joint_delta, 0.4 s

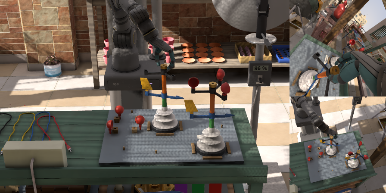R joints 11 27 35 70 10 63 -50, 527 193 1152, -2 -5 -100, 43 90 -5, 33, tips 13 16 105, 18 62 105, 4 62 105. Torso joints 585. Base. Camera 2282 200 1891, -89 -4 -45, -3 100 -3

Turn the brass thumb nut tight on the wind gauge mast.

R496484491519497478536489t500506500i500494500m500494500 B500500500
